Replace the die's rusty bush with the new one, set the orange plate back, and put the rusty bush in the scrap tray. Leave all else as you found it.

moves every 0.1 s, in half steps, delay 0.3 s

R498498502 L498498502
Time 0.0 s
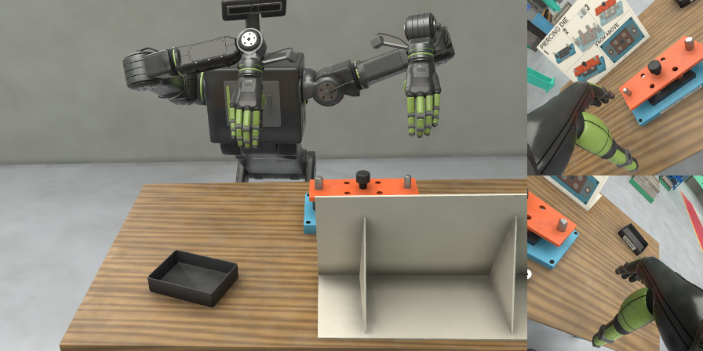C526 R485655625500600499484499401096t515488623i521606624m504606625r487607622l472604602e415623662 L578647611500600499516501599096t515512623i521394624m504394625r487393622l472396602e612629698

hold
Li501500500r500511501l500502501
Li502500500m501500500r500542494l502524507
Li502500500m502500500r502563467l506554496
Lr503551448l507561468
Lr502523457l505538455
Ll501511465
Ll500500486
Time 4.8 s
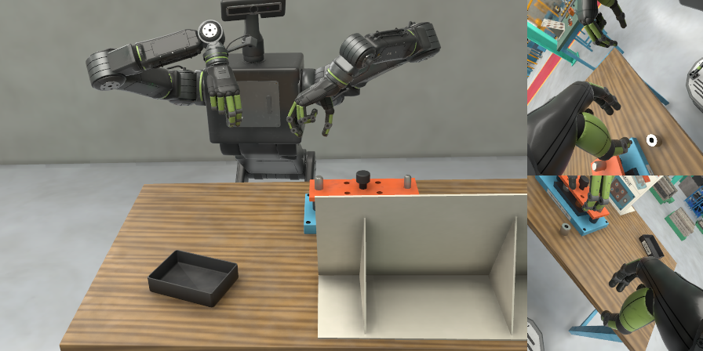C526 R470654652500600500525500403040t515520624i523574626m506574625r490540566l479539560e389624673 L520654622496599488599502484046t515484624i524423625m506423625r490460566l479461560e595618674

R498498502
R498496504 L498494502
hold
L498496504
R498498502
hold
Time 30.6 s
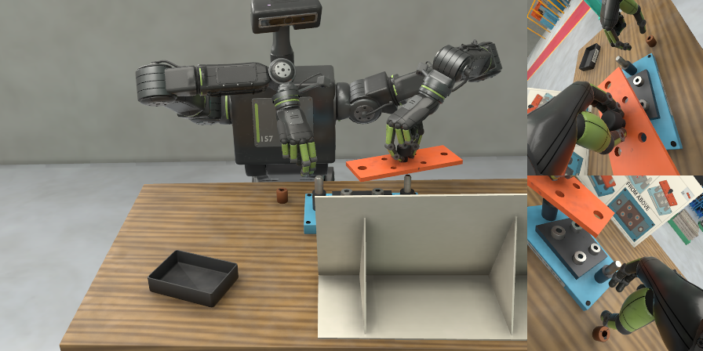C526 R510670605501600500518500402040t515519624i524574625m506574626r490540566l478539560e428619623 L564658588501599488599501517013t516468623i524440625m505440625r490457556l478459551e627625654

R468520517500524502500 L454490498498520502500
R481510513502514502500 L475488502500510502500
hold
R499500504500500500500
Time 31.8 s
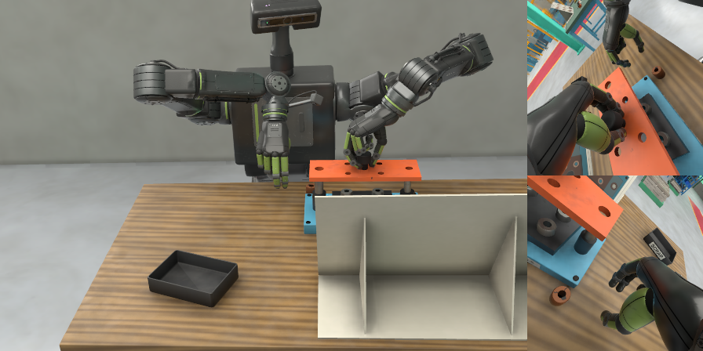C526 R500679610500600500490500401040t515519624i524574625m506574626r490540566l478539560e427619623 L546659586496599489599503490013t516468623i524440625m505440625r490457556l478459551e618619643

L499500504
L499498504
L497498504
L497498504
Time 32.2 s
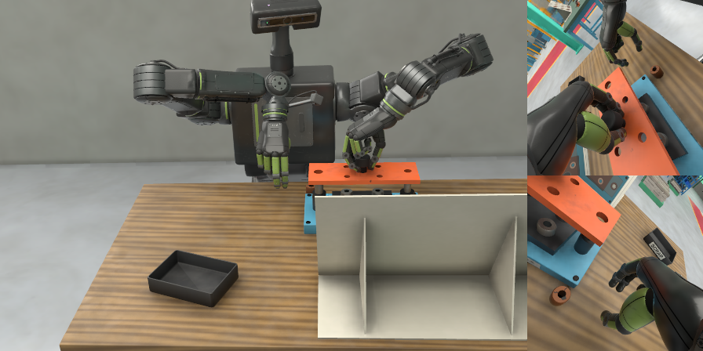C526 R500679610500600500490500401040t515519624i524574625m506574626r490540566l478539560e427619623 L546662586497599489599502490013t516468623i524440625m505440625r490457556l478459551e618619643

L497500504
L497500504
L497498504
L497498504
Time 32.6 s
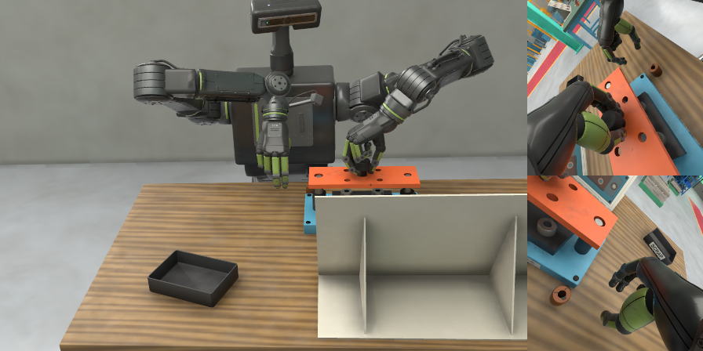C526 R500679610500600500490500401040t515519624i524574625m506574626r490540566l478539560e427619623 L546664586497599489599502490013t516468623i524440625m505440625r490457556l478459551e619620642

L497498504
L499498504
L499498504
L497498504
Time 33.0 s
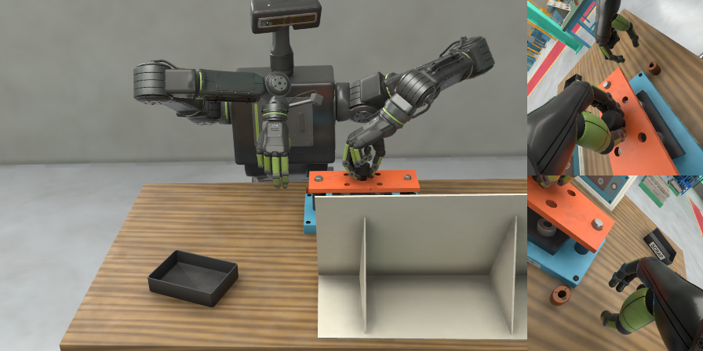C526 R500679610500600500490500401040t515519624i524574625m506574626r490540566l478539560e427619623 L546667586497599489599502490013t516468623i524440625m505440625r490457556l478459551e619621642

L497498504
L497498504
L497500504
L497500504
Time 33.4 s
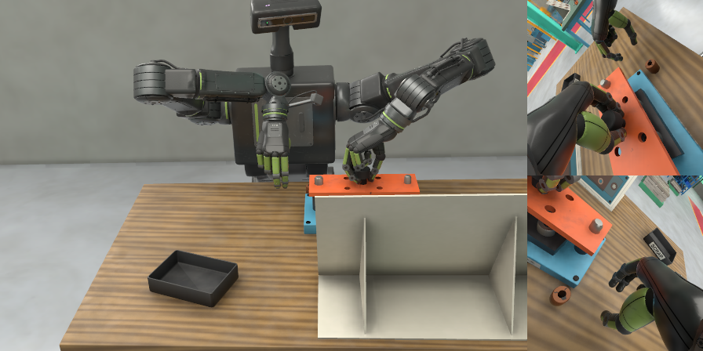C526 R500679610500600500490500401040t515519624i524574625m506574626r490540566l478539560e427619623 L546669586497599489599502490013t516468623i524440625m505440625r490457556l478459551e619621642

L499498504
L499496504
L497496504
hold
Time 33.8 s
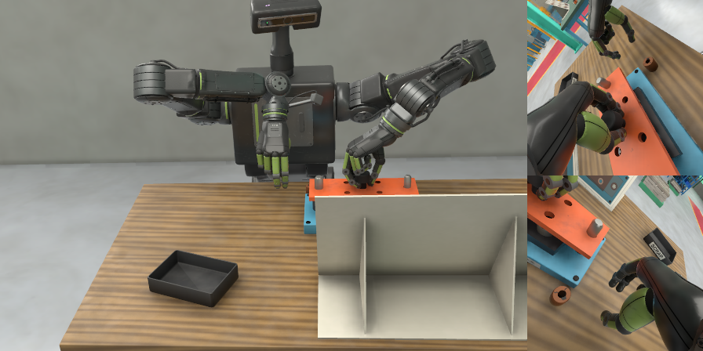C526 R500679610500600500490500401040t515519624i524574625m506574626r490540566l478539560e427619623 L546672586497599489599502490013t516468623i524440625m505440625r490457556l478459551e620623642

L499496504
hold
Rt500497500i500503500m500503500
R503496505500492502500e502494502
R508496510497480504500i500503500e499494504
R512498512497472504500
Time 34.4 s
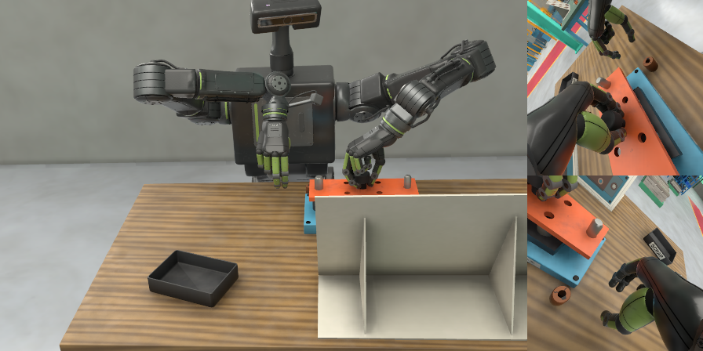C526 R500679610500600500490500401040t515519624i524574625m506574626r490540566l478539560e427619623 L545672586497599489599502490013t516468623i524440625m505441625r490457556l478459551e620623642

R514498513497466504500
R516498511495464503500 L497496504498502498500
R516498511495464505500
R516498511495466505500
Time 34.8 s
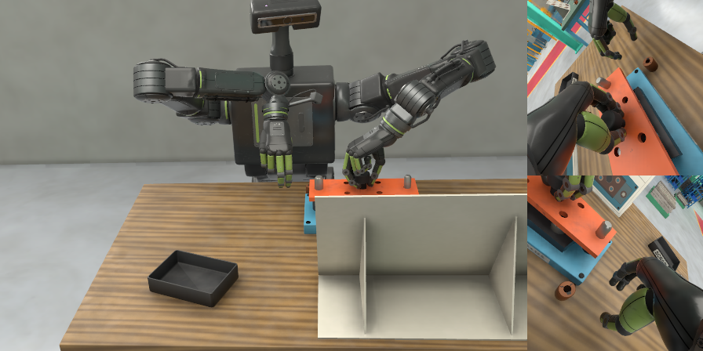C526 R502678611498600499502499400045t515517624i524577625m506577626r490540566l478539560e427619623 L546672586497599489599502490013t516468623i524440625m505441625r490457556l478459551e620623642

R516498511497466504500
R517498509497464504500
R515498507497464506500
R513498506495466505500
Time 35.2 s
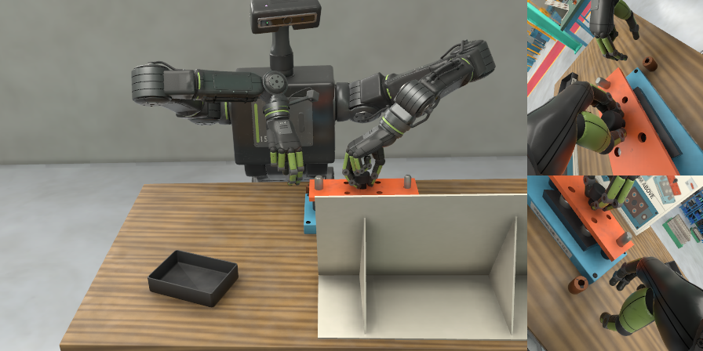C526 R506678613494600494532496405046t515517624i524577625m506577626r490540566l478539560e426621623 L545672586497599489599502490013t516468623i524440625m505441625r490457556l478459551e620623641

R513498506495466503500
R513498506497464504500
R511498504497464504500
R512498502495464503500
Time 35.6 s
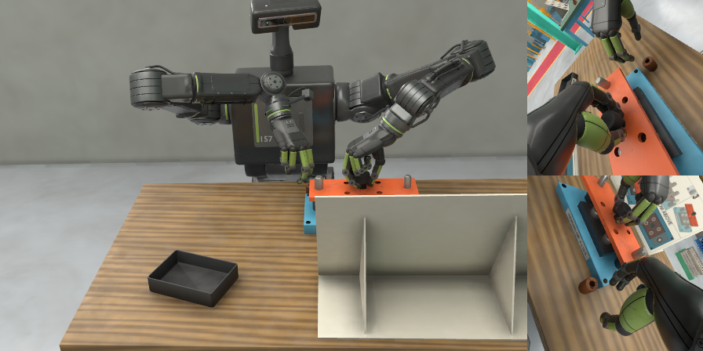C526 R509678614492599490553496415046t515517624i524577625m506577626r490540566l478539560e425623622 L545672586497599489599502490013t516468623i524440625m505441625r490457556l478459551e620623641

R514498503495464503500e494508499
R513498505497466506500
R513498505497466506500
R514498503497464504500
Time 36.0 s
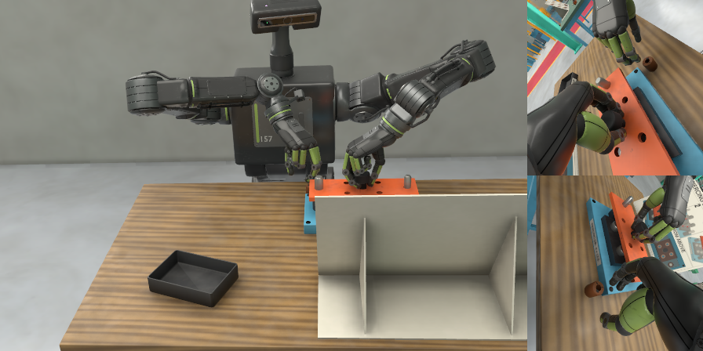C526 R512678614492599485574496433046t515517624i524577625m506577626r490540566l478539560e422626621 L545672586497599489599502490013t516468623i524440625m505441625r490457556l478459551e620623641

R514498503495464503500
R512498502495466503500
R510498502497470504500
R506498503499480504500
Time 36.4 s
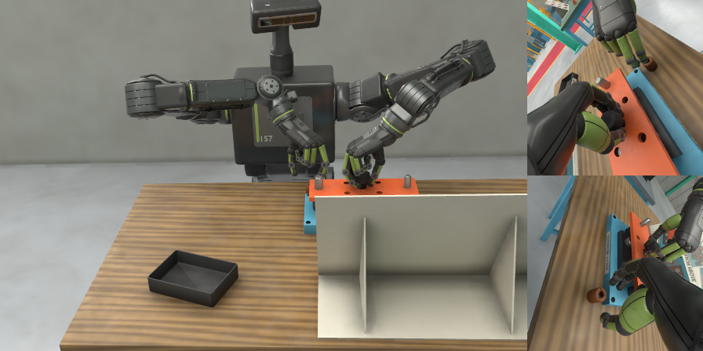C526 R516678614493598480591498458046t515517624i524577625m506577626r490540566l478539560e422629620 L545672586497599489599502490013t516468623i524440625m505441625r490457556l478459551e620623641

hold
hold
hold
R498506502
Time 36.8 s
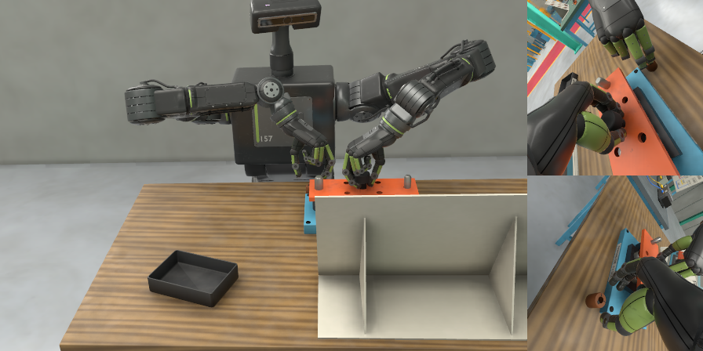C526 R518678614494597477597500475046t515517624i524577625m506577626r490540566l478539560e422631619 L545672586497599489599502490013t516468623i524440625m505441625r490457556l478459551e620623641

R498516502
R498528502498500498500
R498534502
R498530502
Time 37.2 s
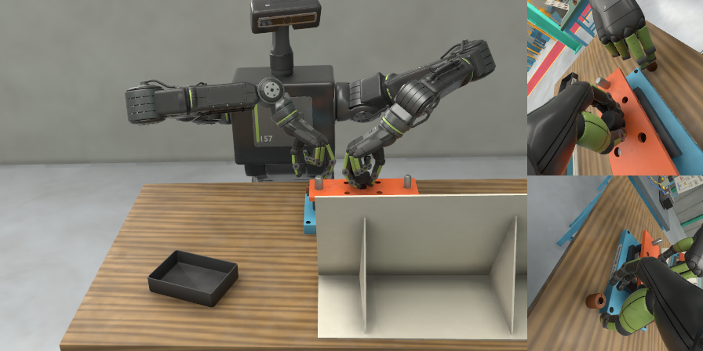C526 R518680614494597477597501475046t515517624i524577625m506577626r490540566l478539560e422632619 L545672586497599489599502490013t516468623i524440625m505441625r490457556l478459551e620623641

R497520504
R497510504
R498502502
hold
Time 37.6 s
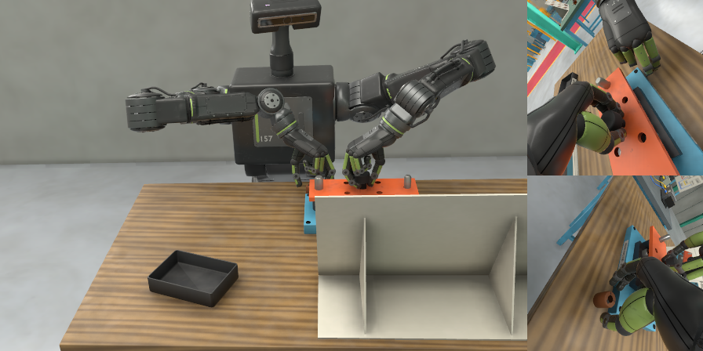C526 R518686613494597476597500475046t515517624i524577625m506577626r490540566l478539560e422635617 L545672586497599489599502490013t516468623i524440625m505441625r490457556l478459551e620623641

hold
L497488504500500500500
hold
hold
hold
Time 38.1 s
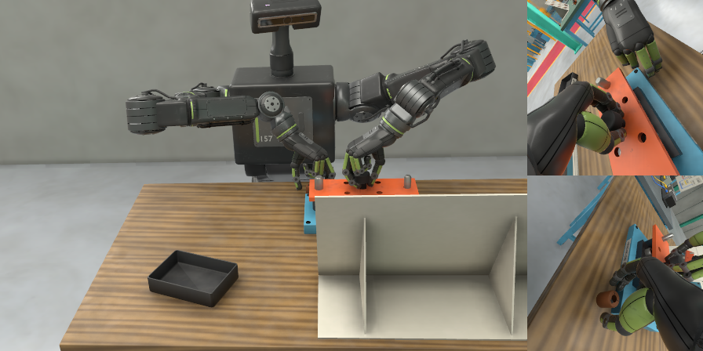C526 R518687614494597476597500475046t515517624i524577625m506577626r490540566l478539560e422636617 L545672586497599489599502490013t516468623i524440625m505441625r490457556l478459551e620623641

L497488504500500500500
hold
hold
hold
hold
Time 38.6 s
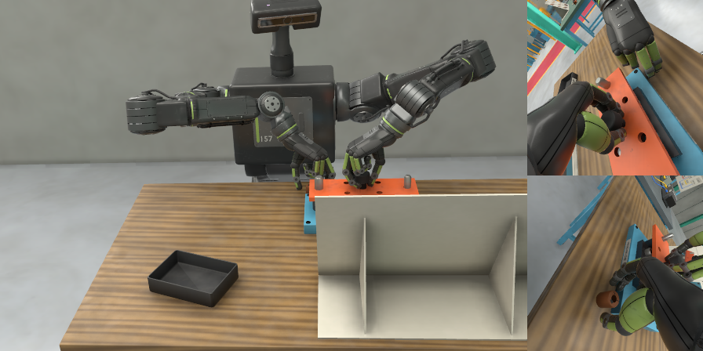C526 R518687613494597476597500475046t515517624i524577625m506577626r490540566l478539560e422636617 L546672586497599489599502490013t516468623i524440625m505441625r490457556l478459551e620622641

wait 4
Rt500505500i500495500m500494499 L497498504t500486496i499507498m500506498
Lt500499500i500501500m500501500
Rt500505500i500495500m500495500 Lt500502500i500498500m500498500
Rt500504500i500496500m500496500 Lt500503500i500496500m500496500
Ri500496500m500496500 L500498502t500508500i500489500m500489500r500501502l500501501
R500498502t500503500i500496500m500495500 Lt500515500i500483500m500482499r500502504l500501503
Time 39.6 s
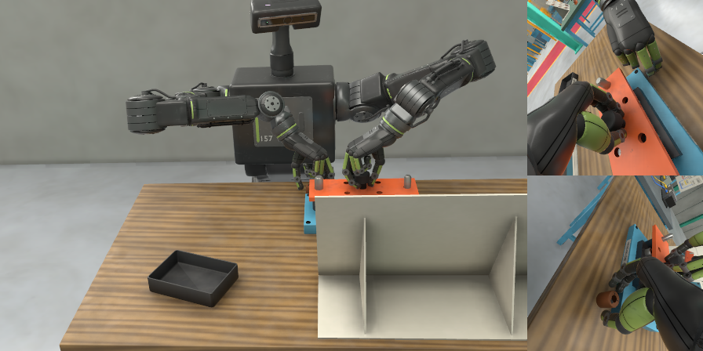C526 R518687614494597476597499475036t515521624i524572625m506571625r490540566l478539560e422636617 L545672586497599489599502490017t516471624i524439625m505439626r490457556l478459551e620622641

Rt500503500i500496500m500496500 Lt500512500i500487500m501486499r500501503l500501503
Rt500504500i500496500m500496500 Lt500506500i499494500m501493500r500501506l501501506
Rt500504500i500496500m500495500 Lm501500500r500501505l500500504
Rt500504500i500496500m500500501 Lt500499500r500500504l500500503
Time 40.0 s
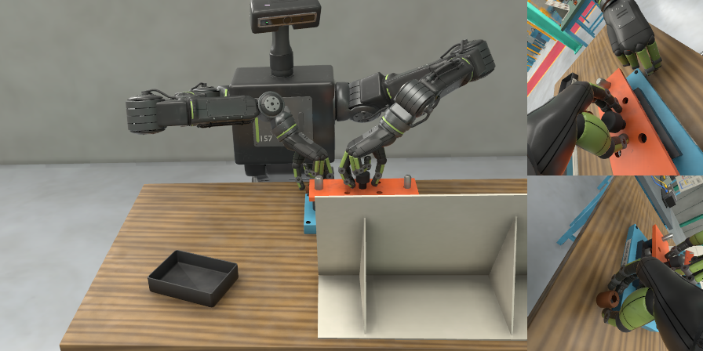C526 R518687614494597476597499475028t515524624i524568625m506567625r490540566l478539560e422636617 L545672586497599489599502490041t516481624i524425625m505425625r490459559l478460553e620622641

Rt500501500i499500500m500499500 Lm500501500r500500502l500500502
Rt500507498i499498499m500496498r500500499l500500499 Lr500500502
Rt501514496i499494498m500493497r500500497l501500497
Rt501513496
R498490502m500493497r500500497l501501497 L500492502l501501501
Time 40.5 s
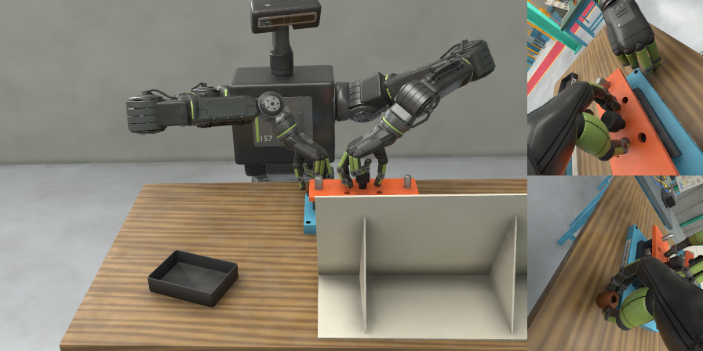C526 R518687614494597476597499475024t515526625i524565626m506565626r490540566l478539560e422636617 L545672586497599489599502490046t515484624i523423625m506423625r490459564l478460558e620623641

R498478502t500512497i499493498r500500497l501500497 L500482502498500498500
R494462501500502500500l500500498 L498462502
R484448499500504500500r500500497l500500498 L497440504498500500500
R468446498500512500500t501513497l500500498 L503426505
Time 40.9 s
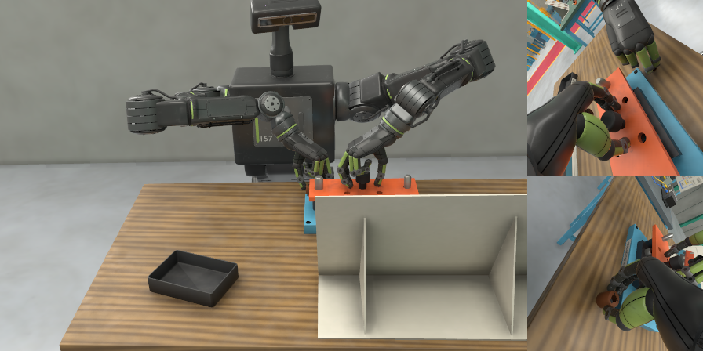C526 R518687614494597476597500475022t516528624i524565625m507564625r490540563l479539557e422636617 L546672586497599490599502490046t515484624i523423625m506423625r490459566l478461559e620622641

R448458494500526500500t501515496i499493498m499492497r500501497l500501498 L517428509500496500500
R437474486500532500500t501517495i499492498m499491497l500501498 L539440517500488500500
R434482473500530500500 L566458528500476500500
R439486464500528502500t501517495r499501498l500501499 L587470536500468500500
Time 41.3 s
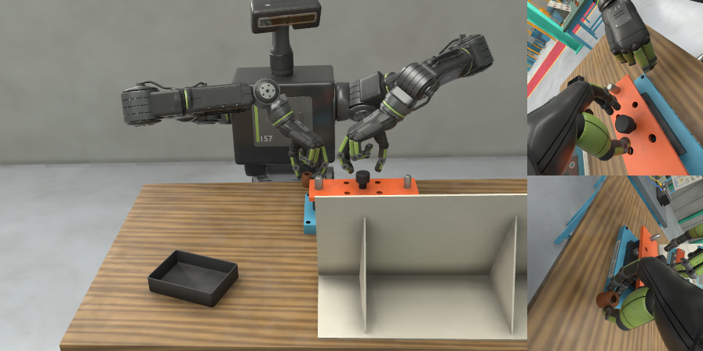C526 R514677613493597477596500471021t515528624i524564625m507564625r490540559l479540554e419631621 L546660586497599488599501490046t515484624i523423625m506423625r490460566l479461560e618619643

R449492456500530502500l500501499 L596474540500466498500
R456496441500532502500 L598476541500468498500
R451498424500534500500i498491497r500502499e484502511 L595480538500470498500
R443498410500536500500 L579482533500474498500
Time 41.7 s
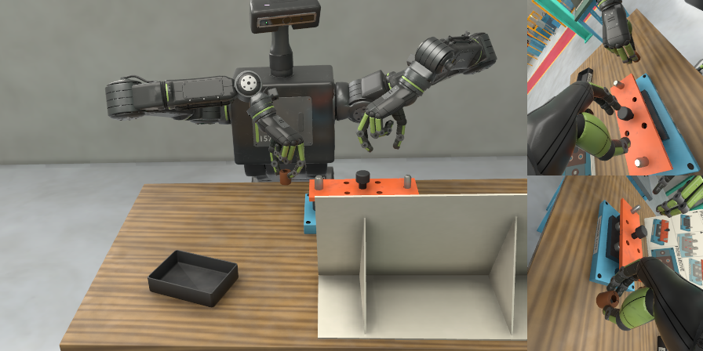C526 R501673608488597479587500450021t515528624i524564625m506564625r490541557l479541552e409629627 L559651592499599488600502506046t515484624i523423625m506423625r490460566l479461560e626623654

R441498410498534502500 L555486522500480498500
R442500408498534502500 L530490514500488498500
R442500408500534500500 L511496506
R442500408500536500500
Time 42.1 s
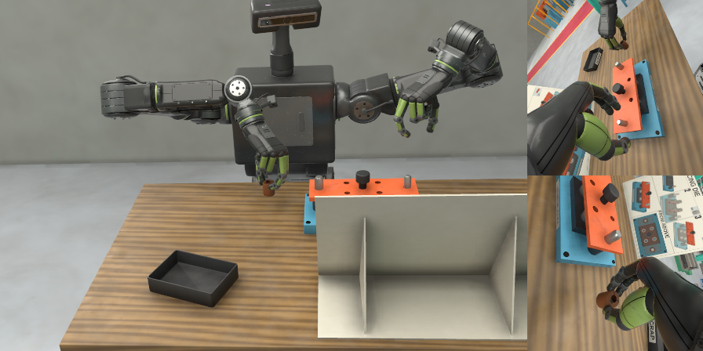C526 R489673589483597484569500428021t515528624i524564625m506563625r490543556l478542551e404631629 L581646600502599487596502529046t515484624i523423625m506423625r490460566l479461560e635638666

R444498408498536502500
R444498406498534502500
R444498408498534500500e523500484
R444498408498534500500e528500481
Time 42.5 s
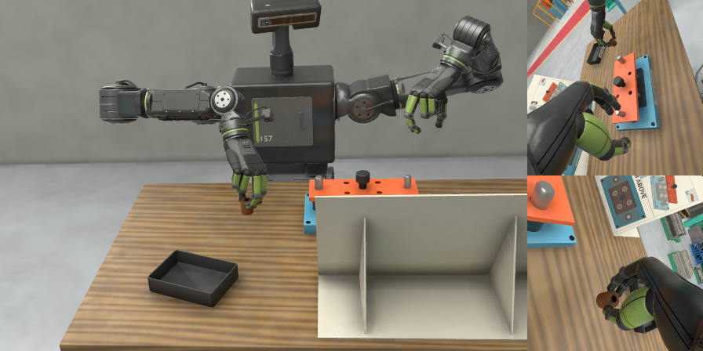C526 R476673569479597489548500412021t515528624i524564625m506563625r490543556l478542551e405633628 L584646601503599487594502533046t515484624i523423625m506423625r490460566l479461560e635639666

R442496408498534502500e535502476
R444498408498534502500e544504472
R449498413498532502500
R457498427498528502500
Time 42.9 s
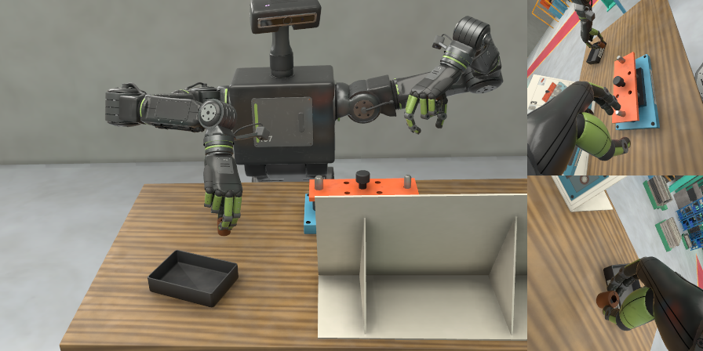C526 R465674552477597494526501404021t515528624i524564625m506563625r490543556l478542551e409633625 L584646601503599488594501533046t515484624i523423625m506423625r490460566l479461560e635639666

R469496449498520502500
R483496472498510500500
R494496491
R498496500498500500500
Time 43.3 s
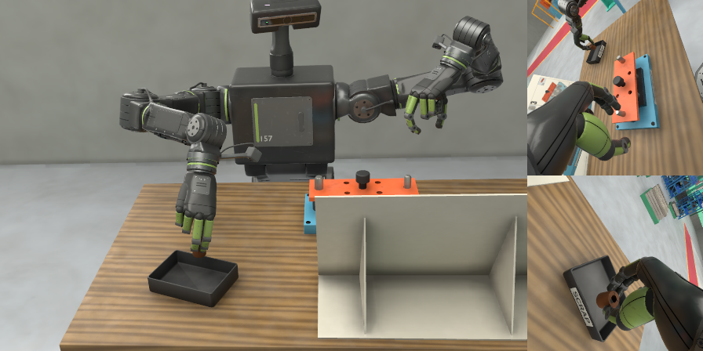C526 R452674532475597501500501400021t515528624i524564625m506563625r490543556l478542551e421635618 L584646601503599488594501533046t515484624i523423625m506423625r490460566l479461560e635639666

hold
hold
hold
hold
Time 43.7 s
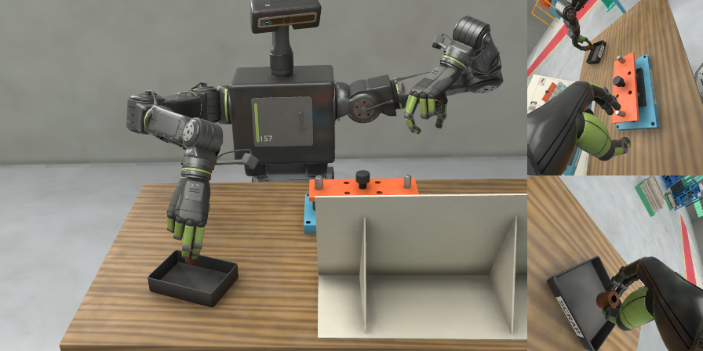C526 R451674529476597501498501400021t515528624i524564625m506563625r490543556l478542551e422636617 L584646601503599488595501533046t515484624i523423625m506423625r490460566l479461560e635639666

R502498502 L500498502
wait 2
R498496502
hold
R498498502
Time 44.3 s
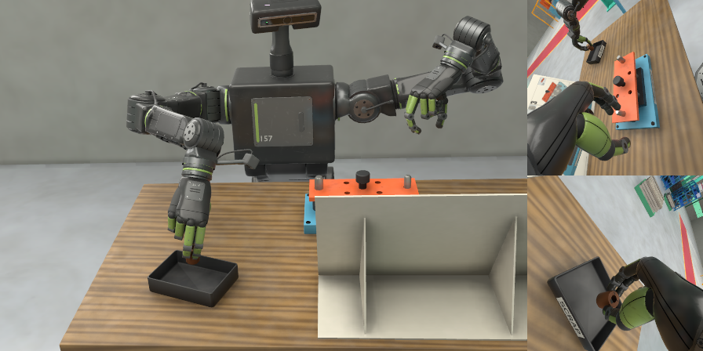C526 R451674529476597501498500400021t515528624i524564625m506563625r490543556l478542551e422636617 L584646601503599488594501533046t515484624i523423625m506423625r490460566l479461560e635639666

R500510502
R500524502
R497540504
R497550504t500517495i499492498
R498542502
R498524502
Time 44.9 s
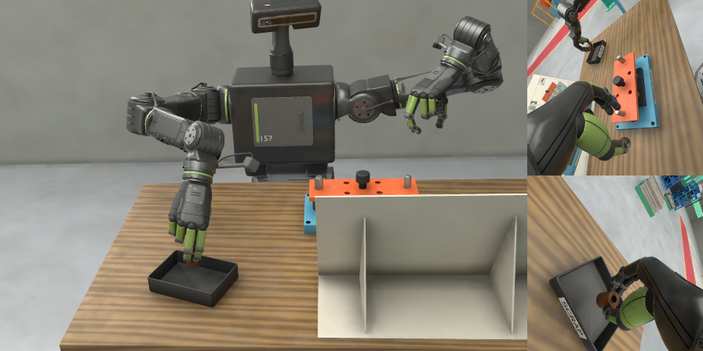C526 R452678529476597501498500400021t515528624i524564625m506563625r490543556l478542551e421638617 L584646601503599488594501533046t515484624i523423625m506423625r490460566l479461560e635639666

R500510502
hold
hold
hold
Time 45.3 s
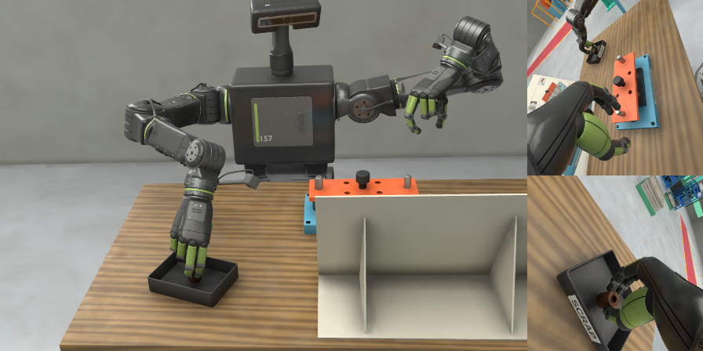C526 R451686529476597501498500400021t515528624i524564625m506564625r490543556l478542551e420641617 L584646601503599488594501533046t515484624i523423625m506423625r490460566l479461560e635639666

Rt500509498i499495499m500495498
R499498504500498500500t500501500i500499500m500499500
Rt500498500i500502500m500502500
R498498502500498500500t500496500i500504500m500504500
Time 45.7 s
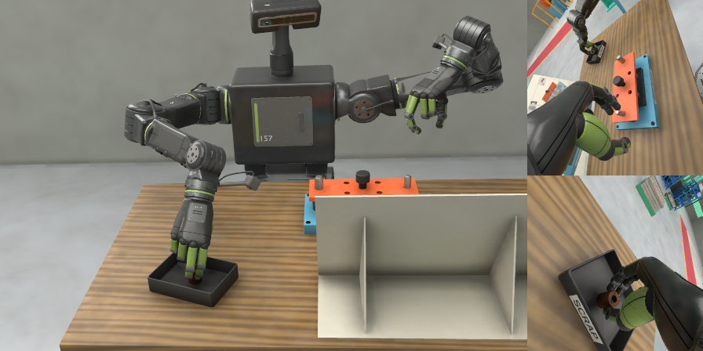C526 R451686529476597501498500400021t515528624i524564625m506564625r490543556l478542551e420641617 L584646601503599488594501533046t515484624i523423625m506423625r490460566l479461560e635639666

R498498502500496500500t500492500i500510500m500511500r500499502l500499501
R498496502t501489500i500512500m500513500r500498504l500499503
R498486502t501493500m500509500r500497505
R497470504i500504500r500499506l501498506
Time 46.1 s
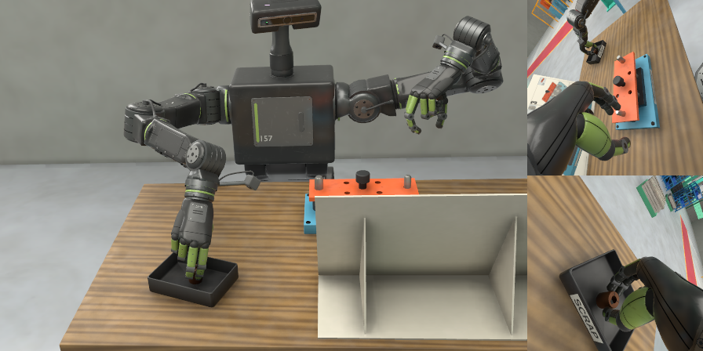C526 R452686529475597500499500400028t514524624i524567625m506567625r490543556l478542551e420641617 L584646601503599488594501533046t515484624i523423625m506423625r490460566l479461560e635639666

R499452508498502500500l500500503
R499438514r500500503l500500503
R497430536500502500500r500500502l500500502
R498430557r500500502l501499503
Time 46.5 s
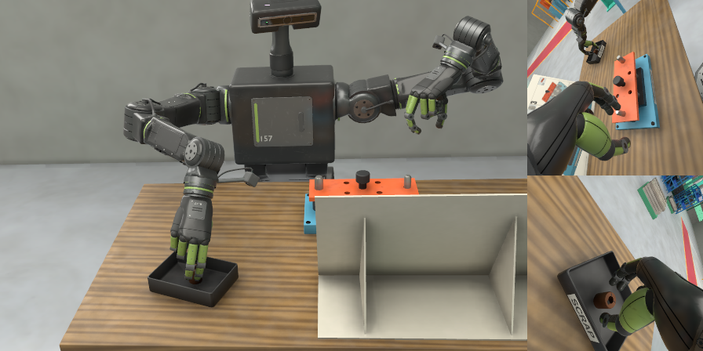C526 R451682530475597500500500400047t515516624i524577625m506578626r490541562l478539556e420638617 L584646601503599488594501533046t515484624i523423625m506423625r490460566l479461560e635639666

R498432565500502500500r500500502l501500501
R499438563l501500501
R499456547502502500500
R498472530
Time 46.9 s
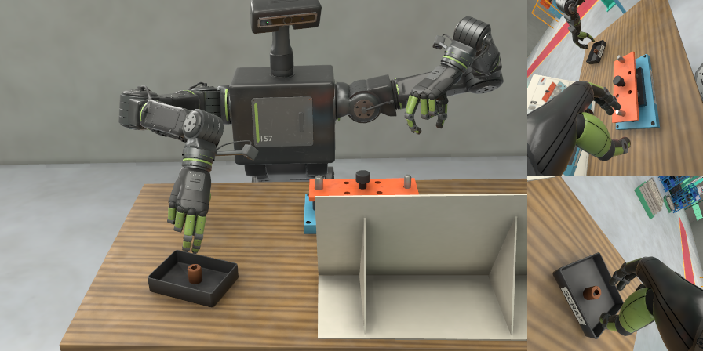C526 R452668538475597500499499400047t515516624i524578625m506578626r490541565l479539559e415630623 L584646601503599488594501533046t515484624i523423625m506423625r490460566l479461560e635639666

R499486514
hold
R498498502
hold
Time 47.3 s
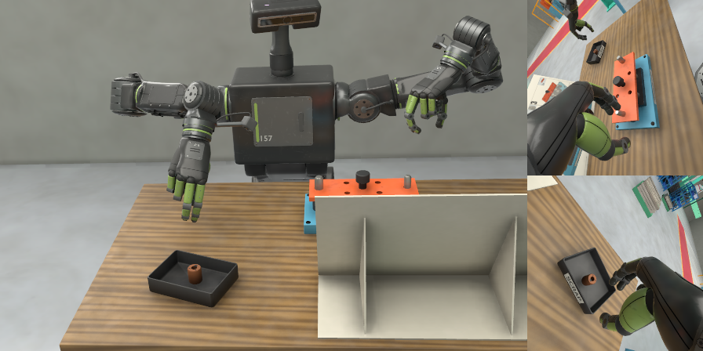C526 R452660546475597500498500400047t515516624i524578625m506578626r490541566l479539560e412627626 L584646601503599488594501533046t515484624i523423625m506423625r490460566l479461560e635639666

hold
hold
hold
hold
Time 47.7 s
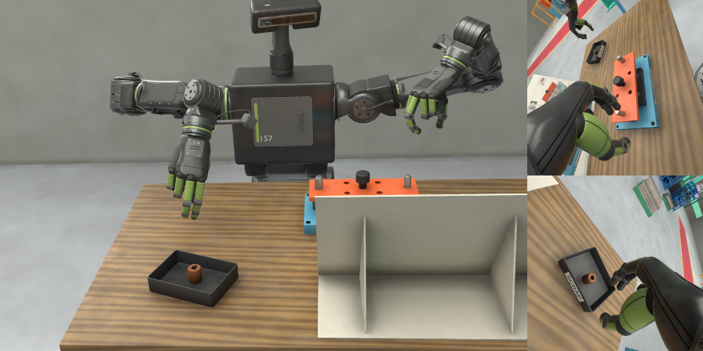C526 R452659547475597501498500400047t515516624i524578625m506578626r490541566l479539560e412627626 L584646601503599488594501533046t515484624i523423625m506423625r490460566l479461560e635639666

hold
hold
hold
hold
